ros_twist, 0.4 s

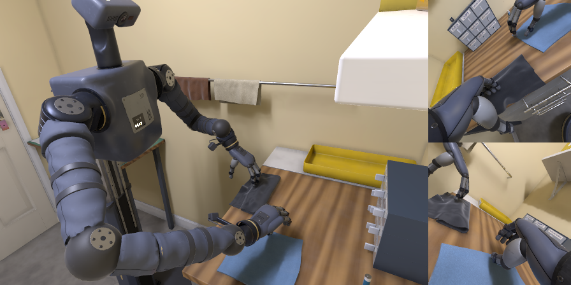R 551 -41 176, 29 50 -82, 41 71 57, 29, tips 14 25 124, 21 69 125, 4 69 125, -13 70 122, -27 71 110. L 405 173 181, -7 1 -100, -98 21 7, 84, tips 15 3 125, 21 -96 125, 4 -96 125, -13 -97 122, -27 -95 107. Base. Camera 608 -653 768, -32 84 -44, 95 31 -8

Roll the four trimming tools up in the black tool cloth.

right_twist: {linear: {x: 0.000, y: 0.000, z: 0.000}, angular: {x: 0.00, y: 0.00, z: 0.00}}
right_gripper: {position: 0.029}
right_thumb: {thumb_x: 0.000, thumb_y: 0.000, thumb_z: 0.000}
right_index: {index_x: 0.000, index_y: 0.000, index_z: 0.000}
right_middle: {middle_x: 0.000, middle_y: 0.000, middle_z: 0.000}
right_ring: {ring_x: 0.000, ring_y: 0.000, ring_z: 0.000}
right_little: {little_x: 0.000, little_y: 0.000, little_z: 0.000}
left_twist: {linear: {x: 0.015, y: -0.004, z: -0.018}, angular: {x: 0.00, y: 0.00, z: 0.00}}
left_gripper: {position: 0.084}
left_thumb: {thumb_x: 0.000, thumb_y: 0.000, thumb_z: 0.000}
left_index: {index_x: 0.000, index_y: 0.000, index_z: 0.000}
left_middle: {middle_x: 0.000, middle_y: 0.000, middle_z: 0.000}
left_ring: {ring_x: 0.000, ring_y: 0.000, ring_z: 0.000}
left_little: {little_x: 0.000, little_y: 0.000, little_z: 0.000}
cmd_vel: {linear: {x: 0.000, y: 0.000}, angular: {z: 0.000}}
